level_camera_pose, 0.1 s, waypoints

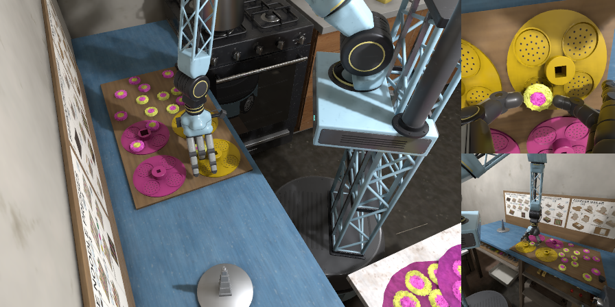R -117 912 835, 1 100 -4, 23 -4 -97, 48, tips 0 -37 160, 30 115 165, 0 34 160, -30 113 166. Base. Camera 947, -1 75 66, 100 1 0
R471728459501600496523496403048t500500500i500500500m500500500r500500500 B500500500

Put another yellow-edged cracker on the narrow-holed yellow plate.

R471731459501600496523496403048t500500501m500501500 B500500499
